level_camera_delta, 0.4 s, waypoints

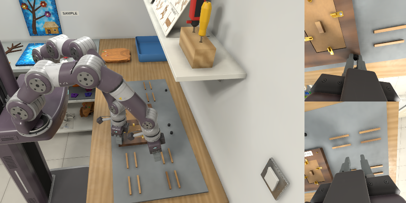R 44 804 633, 18 98 3, 16 0 -99, 32. L -132 867 768, 0 100 -1, -19 -1 -98, 14. Base. Camera 1709, 2 62 78, 100 -3 0

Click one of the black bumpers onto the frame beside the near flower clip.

R511503526500499499500 L500504500500500500515 B500500500
